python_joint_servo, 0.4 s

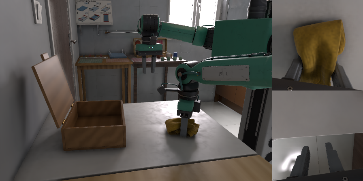R joints 101 30 -91 105 -80 92 -14, 538 -82 170, 0 -1 -100, 100 -1 0, 30. L joints 90 48 -102 116 85 -79 29, 505 205 12, 0 0 -100, -63 -78 0, 46. Torso joints 517. Base. Camera 866 763 361, -29 -91 -30, -95 30 1
right.servo_j([1.761, 0.524, -1.589, 1.831, -1.395, 1.610, -0.250])
right.gripper.move(0.030)
left.servo_j([1.569, 0.843, -1.779, 2.029, 1.477, -1.383, 0.512])
left.gripper.move(0.046)
torso.move(0.517)
base.move(0.000, 0.000, 0.000)

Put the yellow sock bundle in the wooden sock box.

right.servo_j([1.761, 0.523, -1.589, 1.830, -1.394, 1.610, -0.251])
left.servo_j([1.566, 0.840, -1.779, 2.021, 1.482, -1.385, 0.506])
left.gripper.move(0.043)
